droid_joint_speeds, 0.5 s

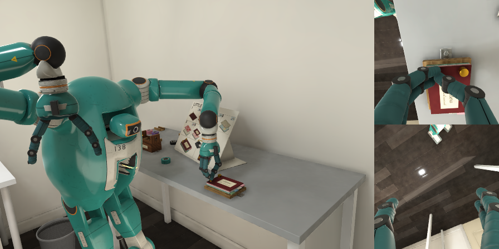R joints 89 110 -57 121 117 -99 -9, 310 -384 325, 1 0 -100, 68 73 1, 126, tips 0 -75 146, 12 74 147, -12 74 147. L joints 80 59 -81 111 -99 76 136, 416 174 53, 1 0 -100, 41 91 0, 0, tips 0 4 142, 12 -2 144, -12 -10 146. Torso joints 479. Base. Camera 905 -796 539, -50 83 -24, 86 51 -6

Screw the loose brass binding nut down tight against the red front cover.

[0.00, 0.00, 0.00, 0.00, 0.00, 0.00, 0.00, 0.00, 0.000, 0.000, 0.000, 0.000, 0.000, 0.000, 0.000, 0.000, 0.000, 0.09, 0.00, -0.11, -0.03, 0.05, -0.08, -2.11, 1.00, 0.000, -0.004, -0.003, 0.000, 0.002, -0.002, 0.000, 0.004, -0.003, -0.001, 0.000, 0.000, 0.000]
